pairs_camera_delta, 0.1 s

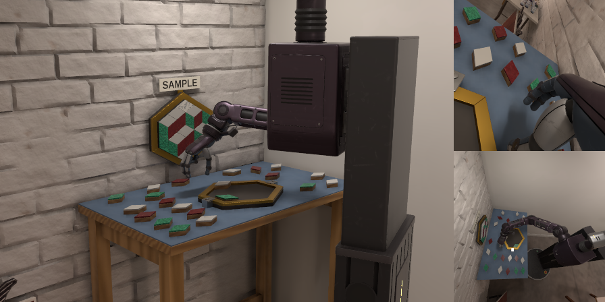R -88 66 1677, 0 98 21, -92 9 -39, 48, tips 13 9 105, 20 70 106, 6 70 106, -8 34 55, -18 33 50. Base. Camera 494, 0 -98 -21

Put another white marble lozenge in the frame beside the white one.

position x=+2 y=+0 z=+1 rotation rx=-0.1 ry=+0.0 rz=+0.1 grip=-1 thumb thumb_x=+0 thumb_y=+0 thumb_z=+0 index index_x=+0 index_y=+0 index_z=+0 middle middle_x=+0 middle_y=+0 middle_z=+0 ring ring_x=+0 ring_y=+0 ring_z=+0 little little_x=+0 little_y=+0 little_z=-1 | base forward=+3 left=+10 turn_left=+0.0
